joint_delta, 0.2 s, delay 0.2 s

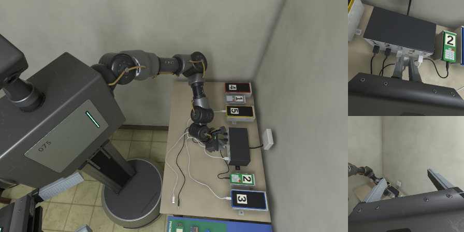R joints 100 51 -48 142 -42 -7 -71, 389 -67 746, 36 93 -7, 86 -30 41, 110. L joints 25 60 -66 108 -23 -66 123, 449 444 87, 50 33 -80, 56 -83 0, 15. Torso joints 913. Base. Camera 569 10 1104, -37 36 -86, 78 62 -7

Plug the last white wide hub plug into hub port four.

L504482478473545505469485 B500500500
